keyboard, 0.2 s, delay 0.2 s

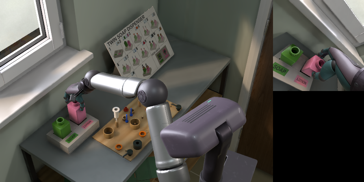R -280 1215 1260, 0 100 6, -82 -4 58, 52, tips 16 13 124, 23 80 125, 7 80 125, -10 42 56, -22 42 51. Base. Camera 1354, -1 67 74, 100 1 0

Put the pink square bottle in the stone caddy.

> a1 f2 w2 k2 l1 x14
